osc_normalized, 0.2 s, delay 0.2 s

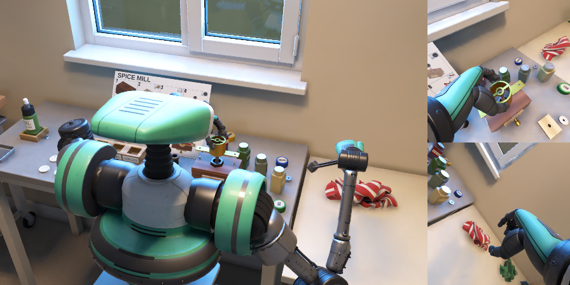R 424 -426 250, 40 -21 -89, 90 29 34, 36, tips 15 12 124, 15 82 126, 6 44 74, -10 40 66, -21 39 60. L 536 17 174, -11 -40 -91, -97 24 2, 50, tips 15 -14 125, 24 -79 125, 7 -80 125, -10 -43 55, -22 -42 51. Base. Camera -707 -373 1064, 79 25 -57, 31 -95 0

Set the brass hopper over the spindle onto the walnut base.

[0.000, 0.000, 0.000, 0.000, 0.000, 0.000, 0.26, 0.000, 0.000, 0.000, 0.000, 0.000, 0.000, 0.000, 0.000, 0.000, 0.000, 0.000, 0.000, 0.000, 0.000, 0.000, -0.002, 0.001, -0.033, 0.000, 0.000, 0.000, 0.26, 0.000, 0.000, 0.000, 0.000, 0.000, 0.000, 0.000, 0.000, 0.000, 0.000, 0.000, 0.000, 0.000, 0.000, 0.000, 0.000, 0.000, 0.000]
